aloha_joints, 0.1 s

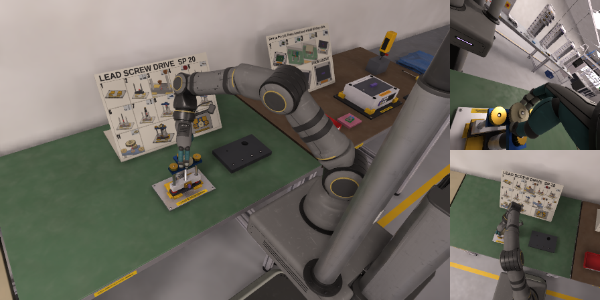R joints -36 41 -20 79 44 88 -134, 412 243 138, -2 1 -100, -77 64 2, 34, tips 14 16 105, 19 63 106, 5 62 105. Torso joints 588. Base. Camera -170 599 788, 57 -49 -66, -59 -80 9
[-0.622, 0.708, -0.343, 1.379, 0.769, 1.540, -2.336, 0.42, 0.014, 0.016, 0.105, 0.019, 0.063, 0.106, 0.005, 0.062, 0.105, 0.588, 0.000, 0.000, 0.000]

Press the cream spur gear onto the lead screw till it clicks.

[-0.620, 0.718, -0.340, 1.383, 0.771, 1.530, -2.343, 0.23, 0.015, 0.029, 0.102, 0.019, 0.056, 0.104, 0.005, 0.055, 0.103, 0.588, 0.000, 0.000, 0.000]
